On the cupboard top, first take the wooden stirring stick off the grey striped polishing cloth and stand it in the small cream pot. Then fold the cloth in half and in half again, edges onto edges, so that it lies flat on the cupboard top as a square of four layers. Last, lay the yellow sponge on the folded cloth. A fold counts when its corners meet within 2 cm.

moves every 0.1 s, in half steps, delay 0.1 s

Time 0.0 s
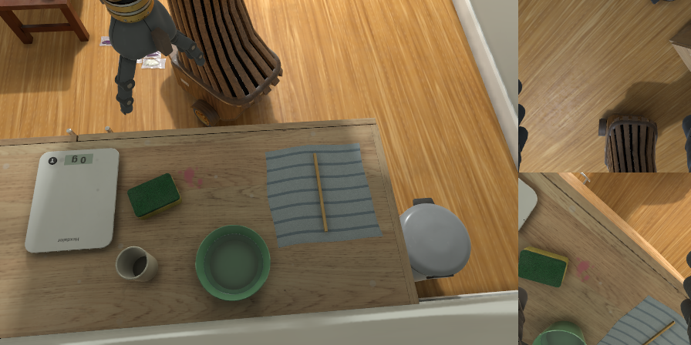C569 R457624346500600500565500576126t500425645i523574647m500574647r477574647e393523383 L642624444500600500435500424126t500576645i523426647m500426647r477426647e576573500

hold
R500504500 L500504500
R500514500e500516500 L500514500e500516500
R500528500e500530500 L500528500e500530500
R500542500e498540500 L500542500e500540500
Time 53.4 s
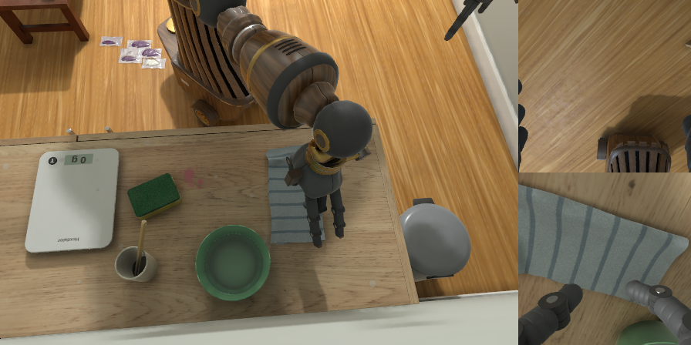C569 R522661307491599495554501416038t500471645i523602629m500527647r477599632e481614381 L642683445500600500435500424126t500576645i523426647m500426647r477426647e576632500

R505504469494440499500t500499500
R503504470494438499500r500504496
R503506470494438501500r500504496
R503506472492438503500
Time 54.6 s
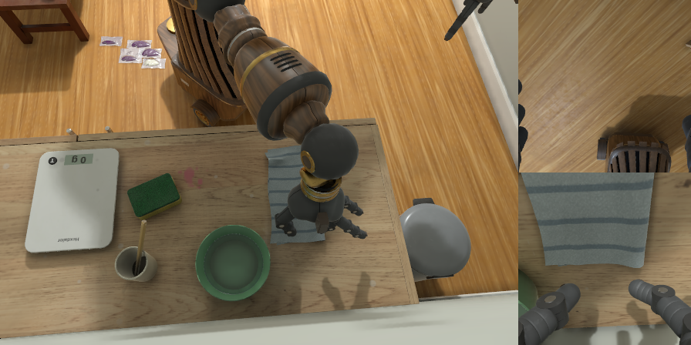C569 R524664291501597477599501511040t500470645i523603629m500528647r477599633e481609379 L642683445500600500435500424126t500576645i523426647m500426647r477426647e576632500

hold
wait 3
R500498502
hold
hold
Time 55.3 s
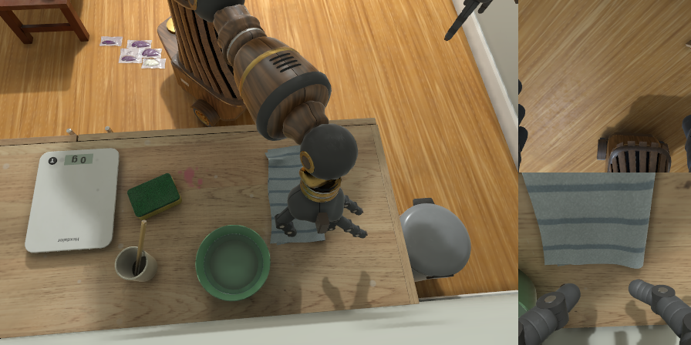C569 R524664291502597477599501511040t500470645i523603629m500528647r477599633e481609379 L642683445500600500435500424126t500576645i523426647m500426647r477426647e576632500

hold
R498514500498500502500
R498530500
R500542500498500502500
R500544498498500502500
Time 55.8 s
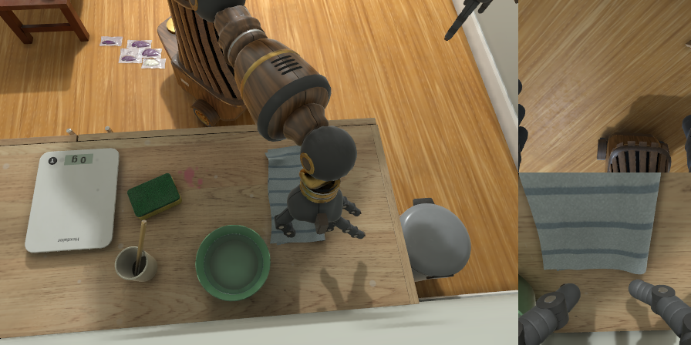C569 R524669291500597476599502511040t500470645i523603629m500528647r477599633e482610380 L642683445500600500435500424126t500576645i523426647m500426647r477426647e576632500

R500536500
R498524500498500500500
R498512500
hold
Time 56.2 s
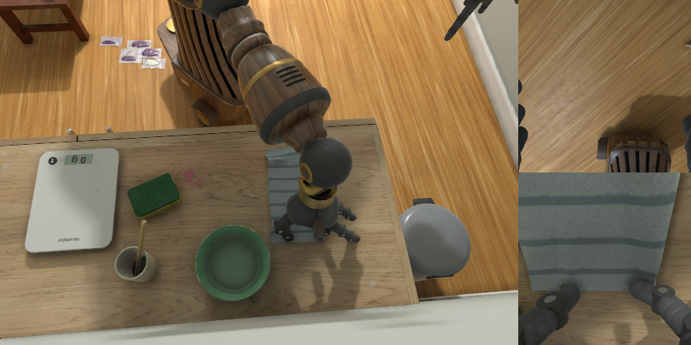C569 R524676291500597475599503511040t500470645i523603629m500528647r477599633e483609380 L642683445500600500435500424126t500576645i523426647m500426647r477426647e576632500

hold
hold
R498506500
R498508500
hold
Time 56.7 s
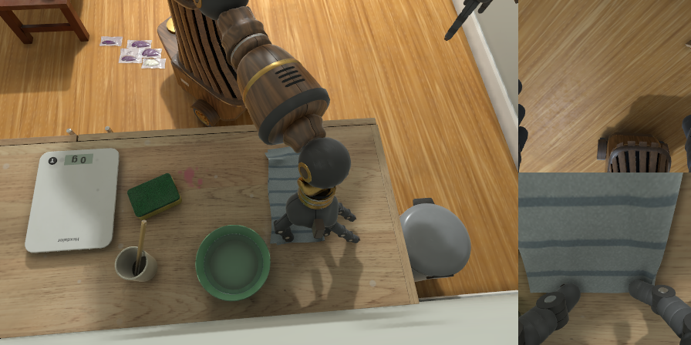C569 R524676291500597475599503511039t500470645i523603629m500527646r477599633e483608380 L642683445500600500435500424126t500576645i523426647m500426647r477426647e576632500

hold
Rt500504500m500497501
Rt500505500m500496501
Rt500505500
Rt500505500m500495500
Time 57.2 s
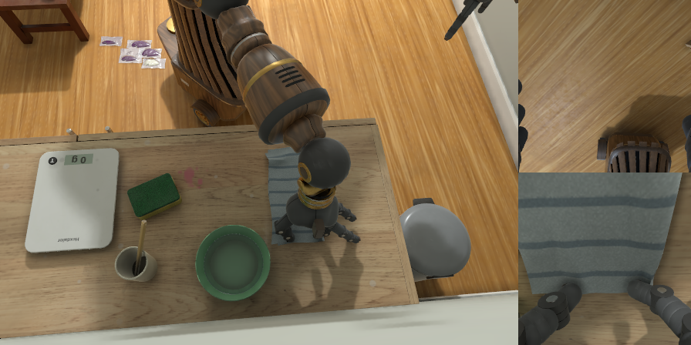C569 R524676290500597475599502511034t500473645i523603629m500525647r477599633e483608380 L642683445500600500435500424126t500576645i523426647m500426647r477426647e576632500

Rt500505500m500495500
Rt500505500m500495500
Rt500505500m500496500
Rt500505500m500496501
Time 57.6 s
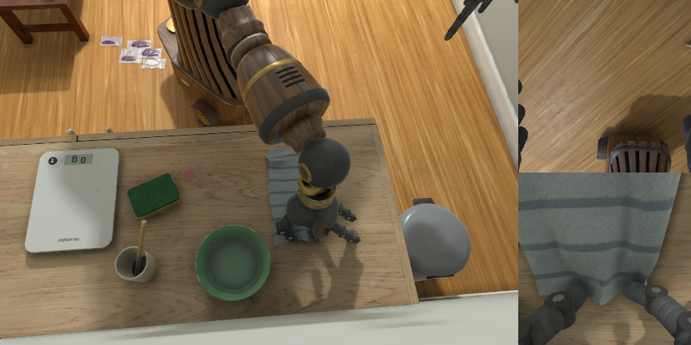C569 R524676290500597475599503511024t500478645i523603629m500521646r477599633e483608380 L642683445500600500435500424126t500576645i523426647m500426647r477426647e576632500

R498506502t500505500m500496501
Rt500505500m500496501
Rt500505500m500495500
Rt500505500m500495500
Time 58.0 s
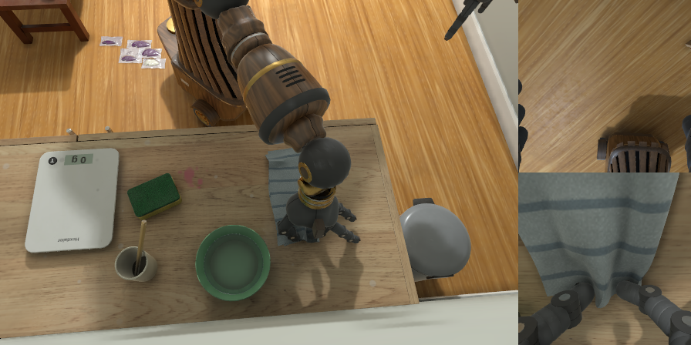C569 R524676290500597475599503511015t500483645i523603629m500516646r477599633e483608380 L642683445500600500435500424126t500576645i523426647m500426647r477426647e576632500

Rt500505500m500495500
Rt500505500m500496500
Rt500505500m500496500
Rt500505500m500496500
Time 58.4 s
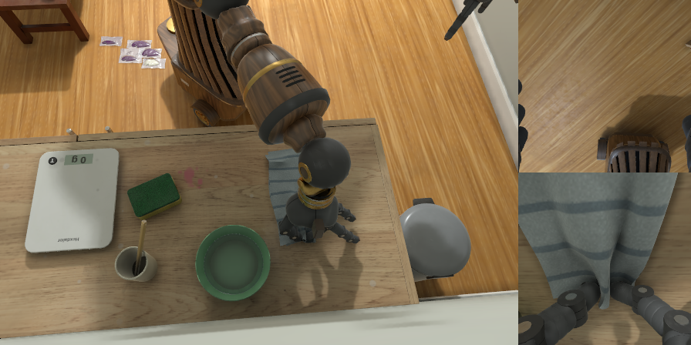C569 R524676290500597475599503511004t500489645i523603629m500510646r477599633e483608380 L642683445500600500435500424126t500576645i523426647m500426647r477426647e576632500

Rt500505500m500496500
Rt500501500m500495500
Rt500502499m500498499
Rt500507497i500498502m500491496r500503497
Rt500512495i500494505m500486493r500499500
Rt500513494i500494505m500482492r500496503
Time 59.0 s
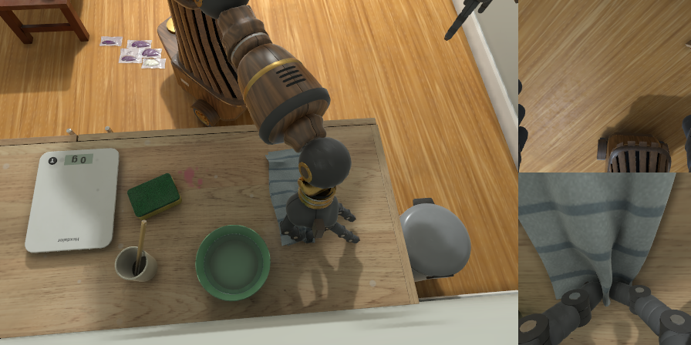C569 R524676290500597475599503511002t500490645i523601631m500510647r477597634e483608380 L642683445500600500435500424126t500576645i523426647m500426647r477426647e576632500

Ri500494505r500495504
Ri500494505r500497503
Ri500493505m500483492r500498501
Ri500493505r500498501
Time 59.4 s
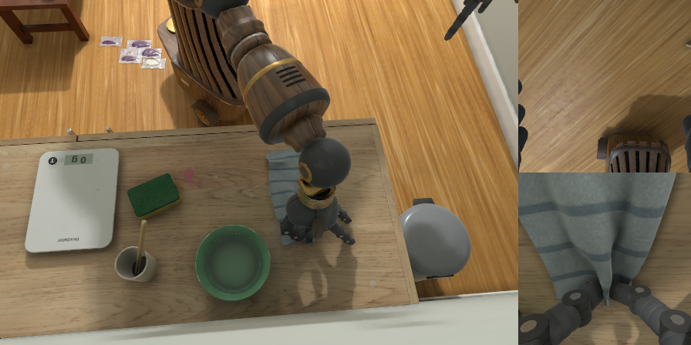C569 R524676290499597475599503511001t500491645i523593637m500509646r477590639e483608380 L642683445500600500435500424126t500576645i523426647m500426647r477426647e576632500

Ri500493504r500496502
Ri500493504r500495503
R498498504498498500500i500493504r500494503
R497488508496494500500i500493504r500495503
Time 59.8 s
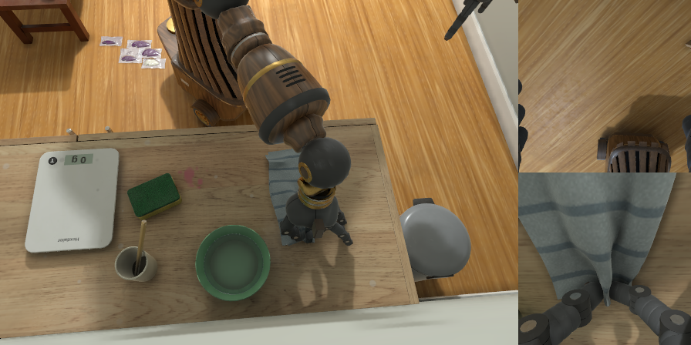C569 R524676291499597474599504511001t500491645i523585642m500509646r477585642e482611380 L642683445500600500435500424126t500576645i523426647m500426647r477426647e576632500

R495478511492492501500i500494503r500496502
R493474515490492501500r500496502
R492472517488492501500
R489472515486496501500i500498501r500497501
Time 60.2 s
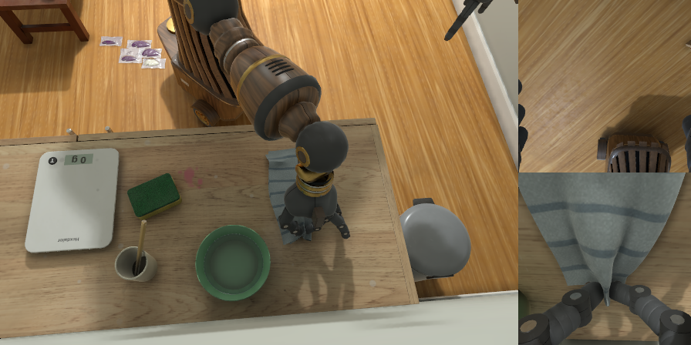C569 R522670293501594467598505517001t500491645i523579645m500509646r477581644e475624384 L642683445500600500435500424126t500576645i523426647m500426647r477426647e576632500

R489474513484502502500
R489476509482510502500r500498501
R488478505480524502500
R491484507478538504500
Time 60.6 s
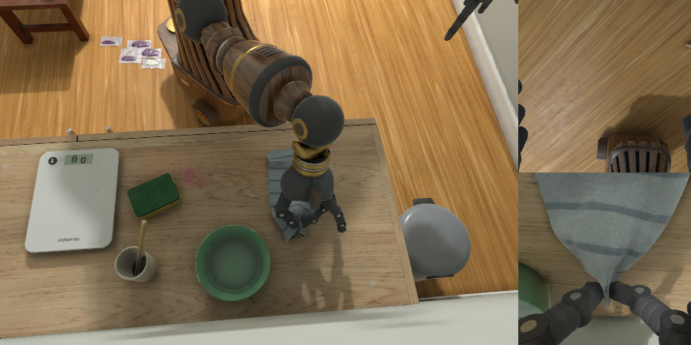C569 R520665295496589455599508507001t500491645i523578645m500509646r477578645e471632388 L642683445500600500435500424126t500576645i523426647m500426647r477426647e576632500

R490490517474546505500
R489498531472550505500
R485504554468540505500
R485508568468528505500
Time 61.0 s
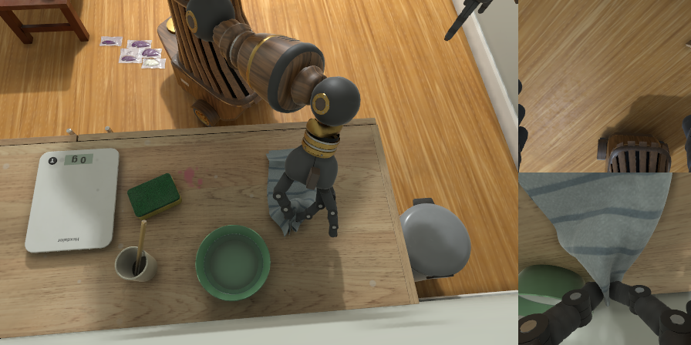C569 R517664302476578442596509473001t500491645i523578645m500509646r477578645e475640397 L642683444500600500435500424126t500576645i523426647m500426647r477426647e576632500

R489506547480514504500
R496500517
hold
hold
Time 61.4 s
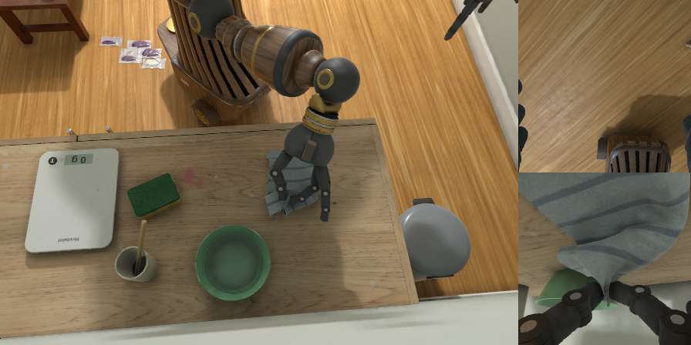C569 R515665308471572437594508466001t500491645i523578645m500509646r477578645e474645403 L642683445500600500435500424126t500576645i523426647m500426647r477426647e576632500

hold
hold
hold
hold
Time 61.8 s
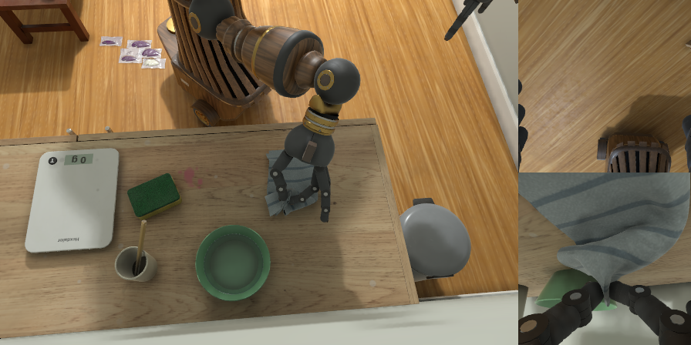C569 R515665308471572437594508466001t500491645i523578645m500509646r477578645e474645403 L642683445500600500435500424126t500576645i523426647m500426647r477426647e576632500

R499498512480500500500
R497496526458500502500
R494496537442502504500
R492492541438504504500
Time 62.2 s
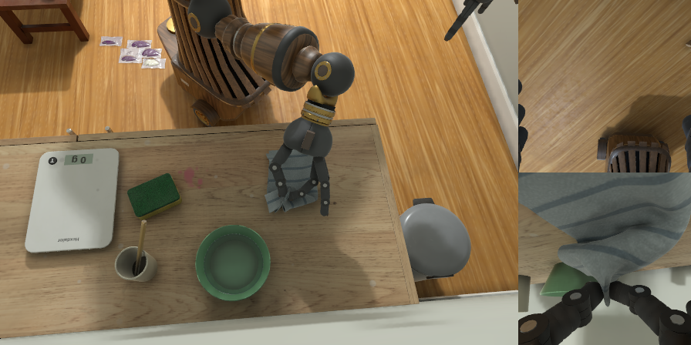C569 R515664312470553421593500464001t500491645i523578645m500509646r477578645e471654414 L642683445500600500435500424126t500576645i523426647m500426647r477426647e576632500

R488498545455508496500
R488504545479512486500
R488514543501518486500
R490524543519524488500
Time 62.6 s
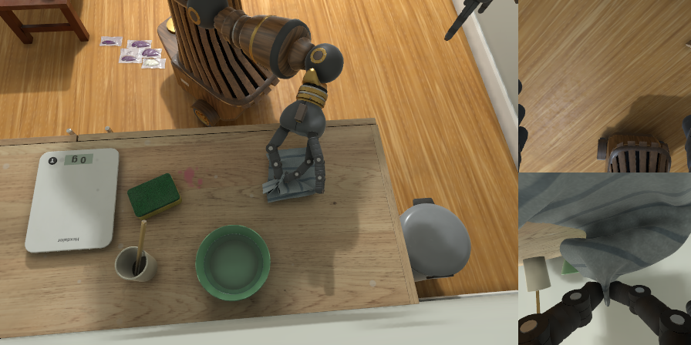C569 R512665321465540415589487457001t500491645i523578645m500509646r477578645e469660426 L642683445500600500435500424126t500576645i523426647m500426647r477426647e576632500

R500530540531534493500
R510530537538544496500
R519522532539556488500
R523514530530564479500
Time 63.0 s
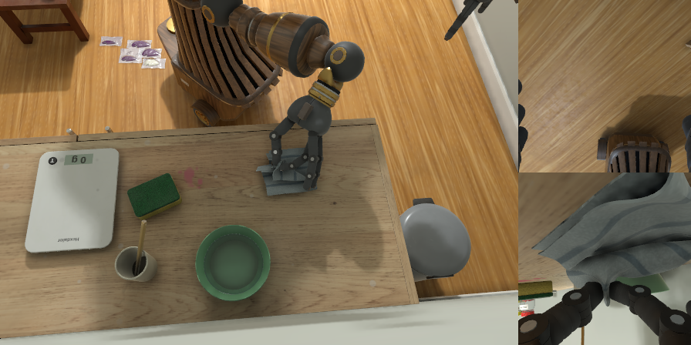C569 R514672330445561443570496429001t500491645i523578645m500509646r477578645e482652419 L642683445500600500435500424126t500576645i523426647m500426647r477426647e576632500

R521508528498562478500
R515508529464556481500
R511506525448552483500
R508504519446548483500
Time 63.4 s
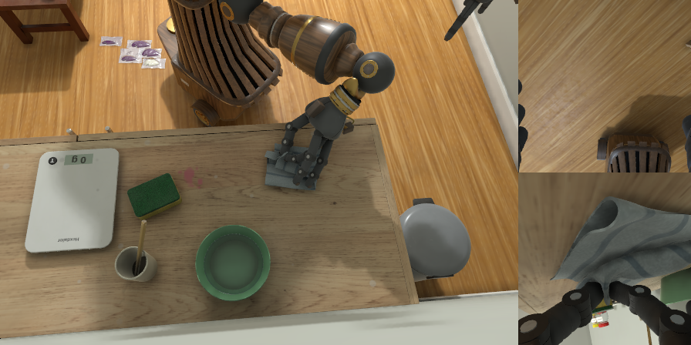C569 R517673336434562458532472409001t500491645i523578645m500509646r477578645e490645416 L642683445500600500435500424126t500576645i523426647m500426647r477426647e576632500

R503504514452538485500
R501502512462528486500
R501500508479516490500
hold
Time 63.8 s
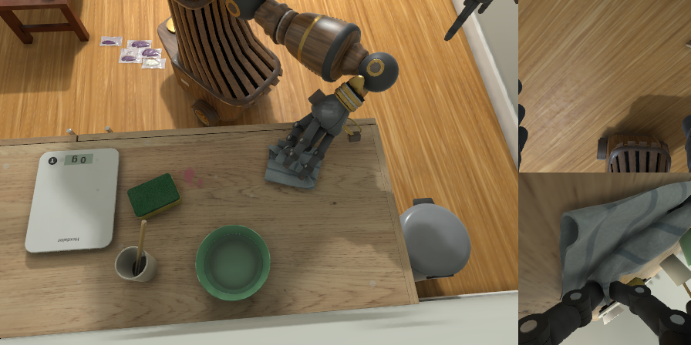C569 R518674339430557457508446416001t500491645i523578645m500509646r477578645e492645419 L642683444500600500435500424126t500576645i523426647m500426647r477426647e576632500

hold
hold
R501494494
R503488490502498498500
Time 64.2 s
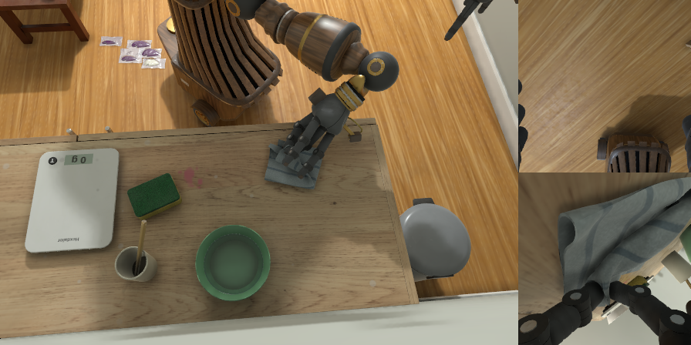C569 R518673339430557457508446416001t500491645i523578645m500509646r477578645e492645418 L642683445500600500435500424126t500576645i523426647m500426647r477426647e576632500

R505482485504496496500
R506480483506496495500
R506480483
R505484485504498496500
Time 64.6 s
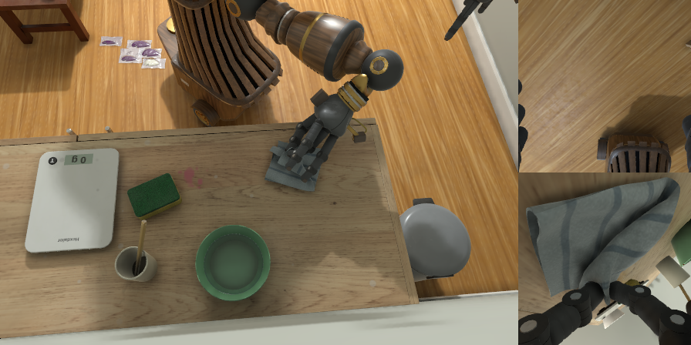C569 R519670335433560457508448415001t500491645i523578645m500509646r477578645e493643415 L642683445500600500435500424126t500576645i523426647m500426647r477426647e576632500

R505488493
R504492502500498496500
R503502508498500496500
R501510514496502496500
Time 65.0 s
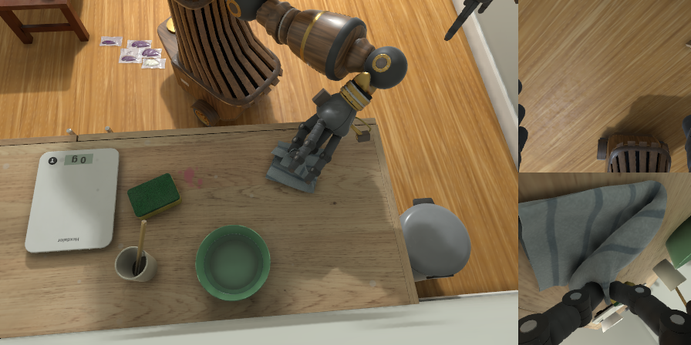C569 R520669335435563457507448415001t500491645i523578645m500509646r477578645e493643415 L642683445500600500435500424126t500576645i523426647m500426647r477426647e576632500

R500512516496504496500
R496516519496504496500
R496516517496504498500
R497512512
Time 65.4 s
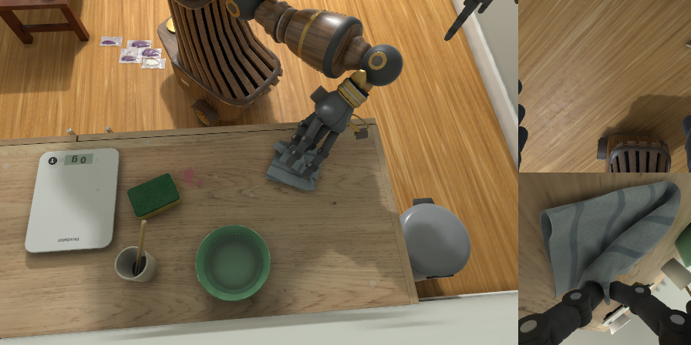C569 R520672338435562456504445416001t500491645i523578645m500509646r477578645e492645418 L642683445500600500435500424126t500576645i523426647m500426647r477426647e576632500

R499506506498502500500
hold
hold
hold
R498498504t500509496i500502499m500486494r500502499
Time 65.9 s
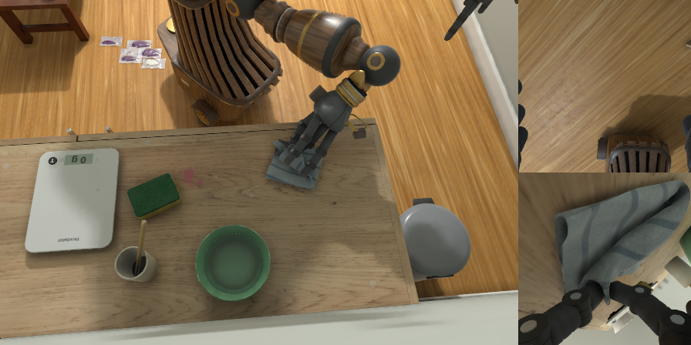C569 R520673339435562456503445417001t500491645i523578645m500509646r477578645e492646419 L642683445500600500435500424126t500576645i523426647m500426647r477426647e576632500

R497496506t500497499i500512494m500500498r500512493
R497496506t500483500i500514492m500515500r500516491
R496496504t500478500i500520486m500520500r500520487
R496494504t500480500i500515489m500519501r500515490
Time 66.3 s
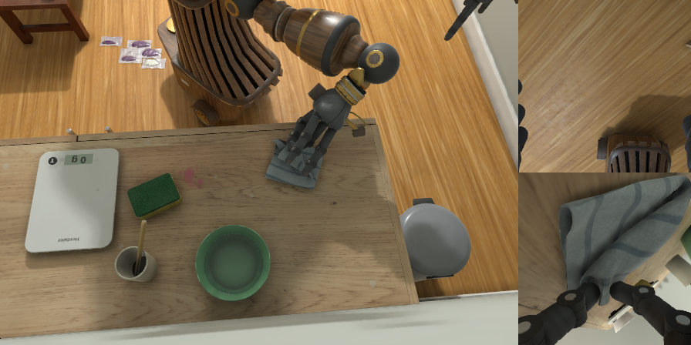C569 R519672340435562456503445417023t500480645i523592638m500520646r477593637e491647420 L642683445500600500435500424126t500576645i523426647m500426647r477426647e576632500

R496494504t500488500i500511492r500509492
R497496506t500495500m500504500
R497496506r500503498
R497496506i500501499
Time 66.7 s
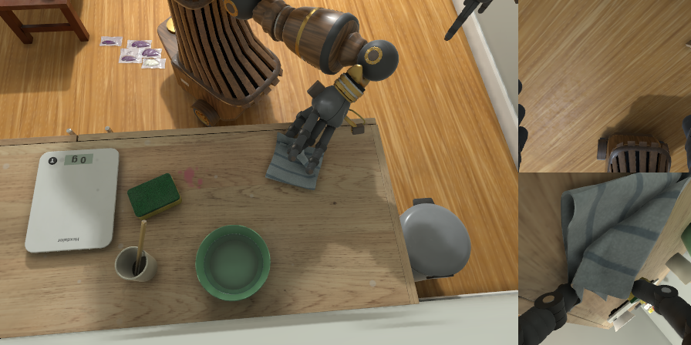C569 R518671341435562456503445417044t500469645i523601630m500530647r477599632e491648421 L642683445500600500435500424126t500576645i523426647m500426647r477426647e576632500

R497494506i500502498
R495480511496496500500r500501499
R494462517492492499500
R488446519493486495500
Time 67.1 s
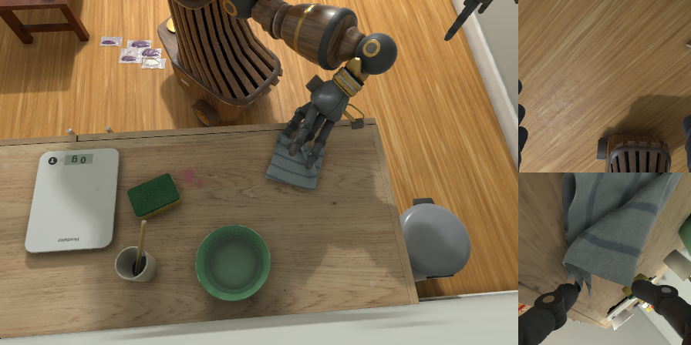C569 R518667344437561452505442419044t500468645i523601631m500530647r477603629e489650424 L642683444500600500435500424126t500576645i523426647m500426647r477426647e576632500

R482440518497478492500
R480454504511466485500
R481474490522456478500
R480484486524450481500
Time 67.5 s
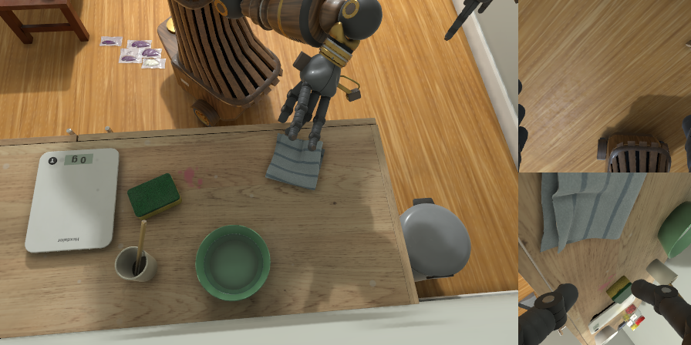C569 R514658345458571444519446418044t500468645i523601631m500530647r477602629e480655426 L642683445500600500435500424126t500576645i523426647m500426647r477426647e576632500

R481488490523444488500
R481486496518440494500
R482484500512440499500
R482486502510440503500
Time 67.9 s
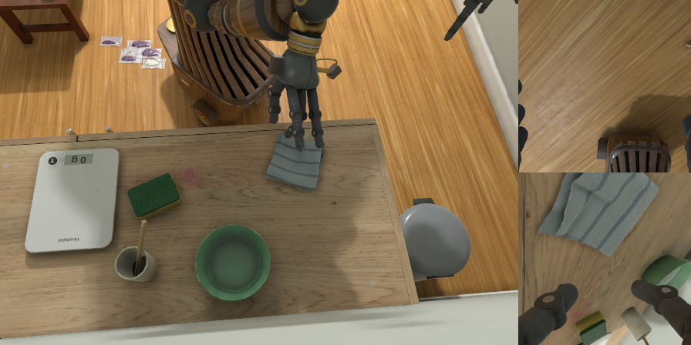C569 R511655343487580442552455427044t500468645i523601631m500530647r477602629e462658418 L642683445500600500435500424126t500576645i523426647m500426647r477426647e576632500

R482488500511438509500
R484490500510440515500
R486492499510442519500
R486496497514444521500
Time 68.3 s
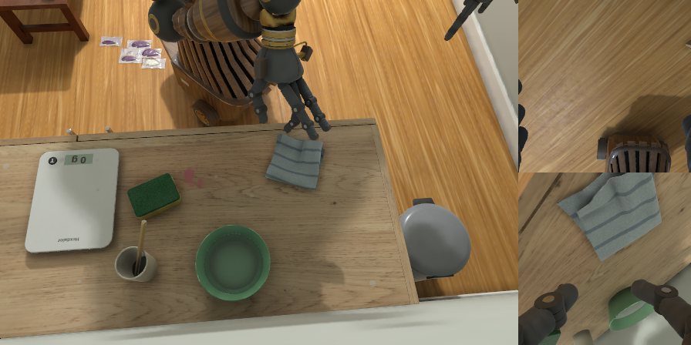C569 R508653343504584446584467456044t500468645i523601631m500530647r477602629e445655408 L642683445500600500435500424126t500576645i523426647m500426647r477426647e576632500

R483498494516444522500
R481498492516444522500
R481496494516444522500
R481496496518444520500
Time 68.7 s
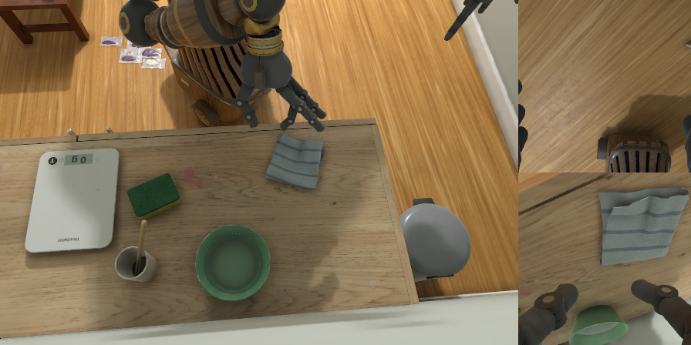C569 R504652342509591460599487493044t500468645i523601631m500530647r477602629e434646398 L642683444500600500435500424126t500576645i523426647m500426647r477426647e576632500

R480496496520444518500
R476494496521442514500
R474492499523444510500
R476492500523448506500
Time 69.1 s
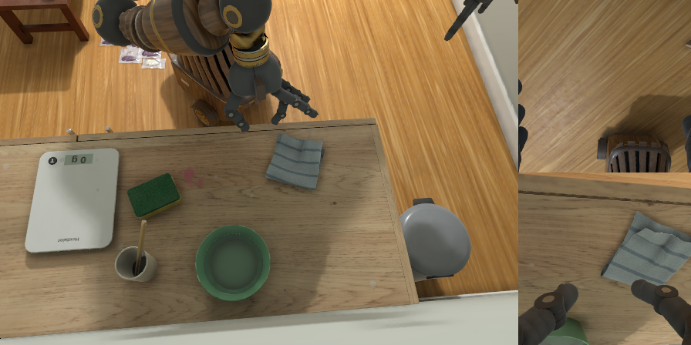C569 R499652342512597479594496534044t500468645i523601631m500530647r477602629e425636390 L642683445500600500435500424126t500576645i523426647m500426647r477426647e576632500

R478492500520454504500
R484494500516468500500
R490496501510480499500
R494496501506490499500
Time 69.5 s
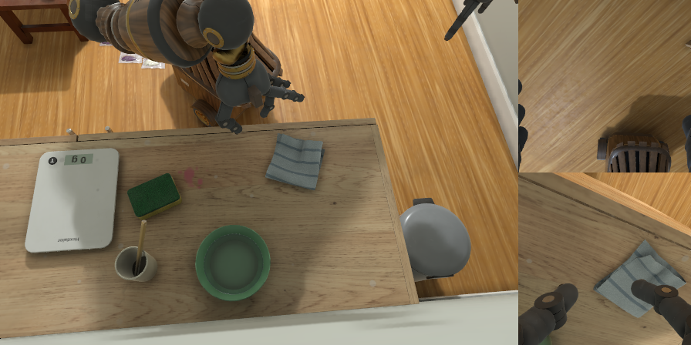C569 R495650342514599494582491557044t500468645i523601631m500530647r477602629e421630386 L642683445500600500435500424126t500576645i523426647m500426647r477426647e576632500

R498498500502496500500
hold
hold
R502504502500492496500
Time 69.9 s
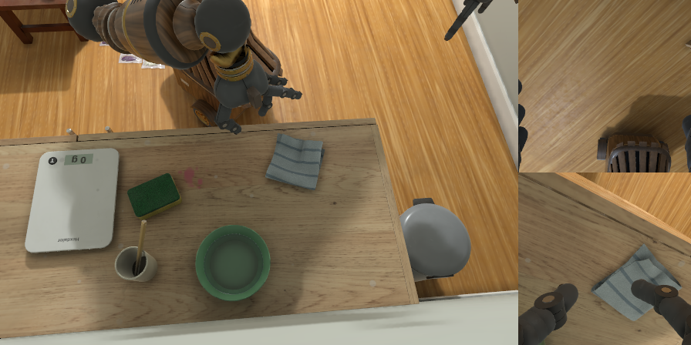C569 R495650342515599496581491558044t500468645i523601631m500530647r477602629e421629386 L642683445500600500435500424126t500576645i523426647m500426647r477426647e576632500

R504508502499482492500
R504512502499472488500
R506518501498462482500
R510524503498454476500
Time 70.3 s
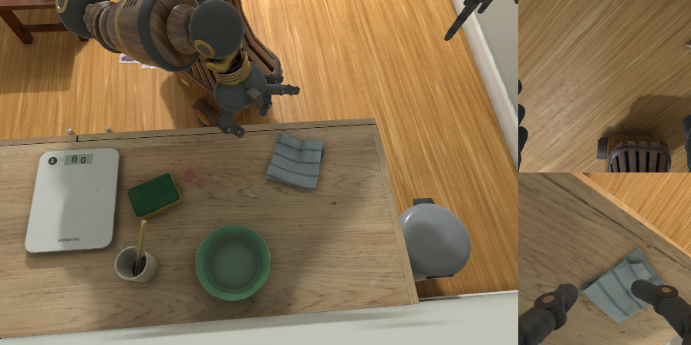C569 R497653343524597499566485574044t500468645i523601631m500530647r477602629e415627386 L642683445500600500435500424126t500576645i523426647m500426647r477426647e576632500

R511526505497450470500
R511528507495452466500
R511530507490454463500
R511530507486458459500
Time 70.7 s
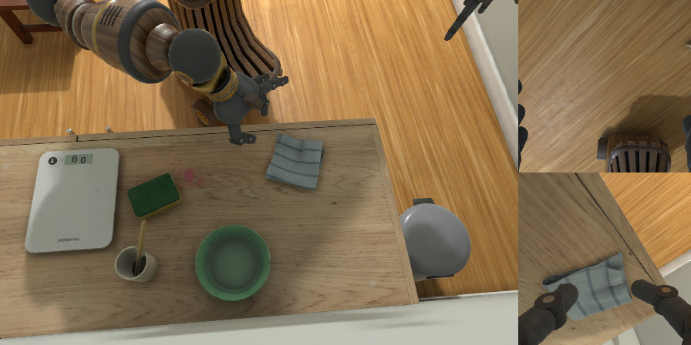C569 R500660344546589508530477593044t500468645i523601631m500530647r477602629e403620388 L642683445500600500435500424126t500576645i523426647m500426647r477426647e576632500

R511530507484464457500
R511530507480472458500
R511528505478478458500
R506524503476488462500
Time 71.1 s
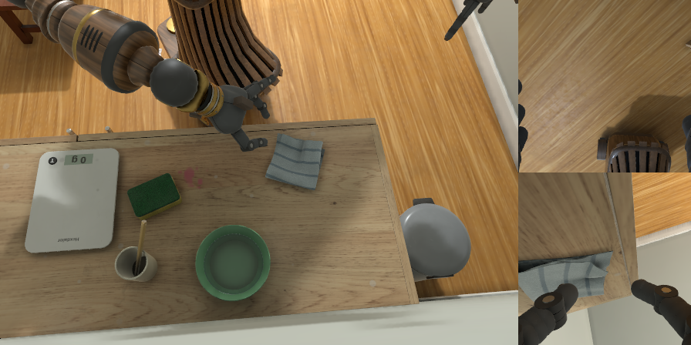C569 R503666346569572509502486599044t500468645i523601631m500530647r477602629e394613391 L642683445500600500435500424126t500576645i523426647m500426647r477426647e576632500

R502520504479496468500
R500516504484498478500
R500510502489500487500
R500504502493502495500
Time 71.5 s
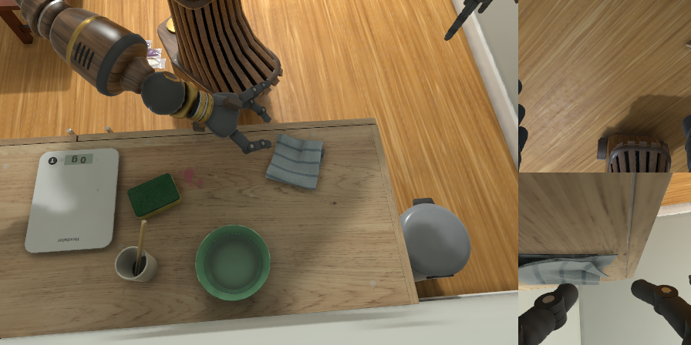C569 R503669346581559502499498600044t500468645i523601631m500530647r477602629e389611393 L642683445500600500435500424126t500576645i523426647m500426647r477426647e576632500

hold
hold
R504494498500498502500t500496500m500504500
R506490495498496504500t500488500m500512500
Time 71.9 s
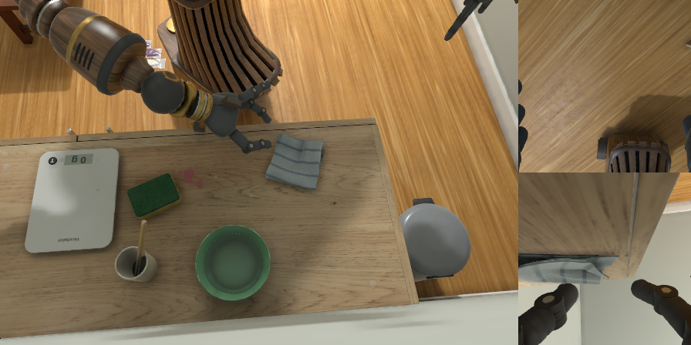C569 R504669346581559501499499600045t500468645i523601631m500531647r477602629e389611393 L642683445500600500435500424126t500576645i523426647m500426647r477426647e576632500

R505488491497494508500t500480500m500520500
R507488489495494511500t500474500m500525500
R509488487495496515500
R510492483498500516500
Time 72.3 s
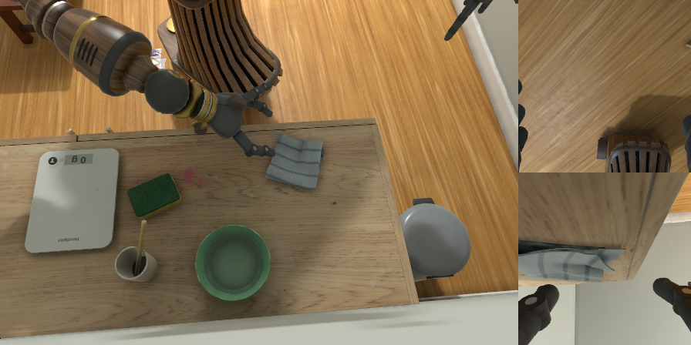C569 R505667344576565503495502600092t500445646i523601631m500555647r477602629e393614392 L642683445500600500435500424126t500576645i523426647m500426647r477426647e576632500

R512496479500504518500
R514502479500510520500
R518506478502516520500
R520508480502518520500
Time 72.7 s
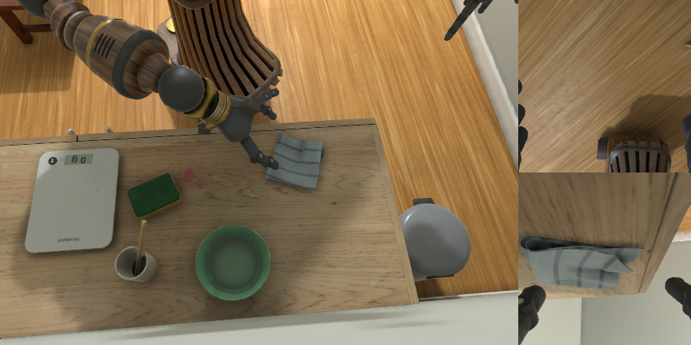C569 R508667339566575498501501600100t500440645i523601631m500558647r477602629e402625392 L642683445500600500435500424126t500576645i523426647m500426647r477426647e576632500

R520506482504520520500
R518504482504522518500
R515504484504520516500
R511502489501518514500
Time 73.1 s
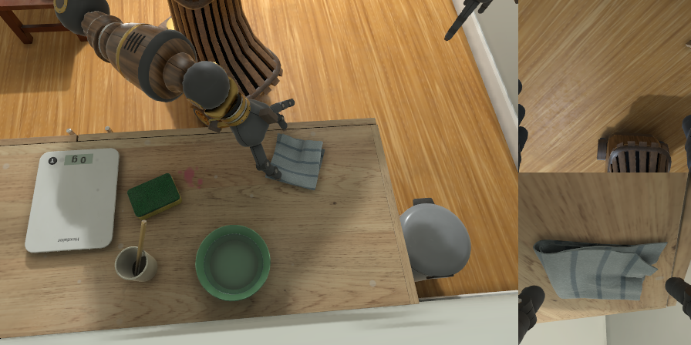C569 R512669335554584492516499599101t500440645i523601631m500558647r477602629e414635393 L642683445500600500435500424126t500576645i523426647m500426647r477426647e576632500

R507500491501512510500
R503498494501508506500
hold
hold
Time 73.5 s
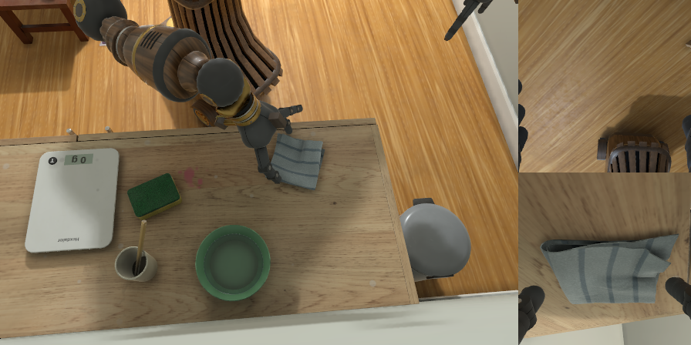C569 R513669333549586489523500597101t500440645i523601631m500558647r477602629e419637393 L642683445500600500435500424126t500576645i523426647m500426647r477426647e576632500

hold
R498512500t500498500m500502500
R498526498
R500530498
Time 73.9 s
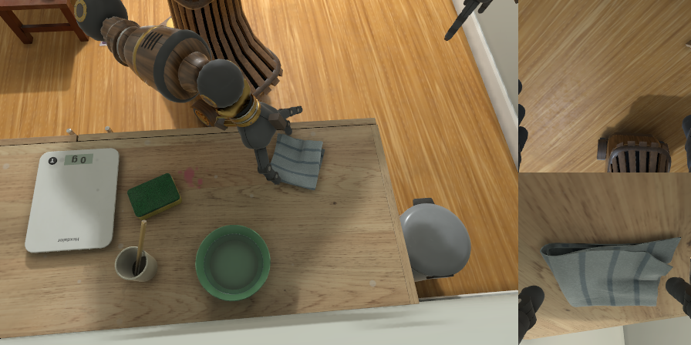C569 R512672333549586489523500597103t500438645i523601631m500560647r477602629e419638394 L642683445500600500435500424126t500576645i523426647m500426647r477426647e576632500

R500526498
R500522500
R500514500
R498506500
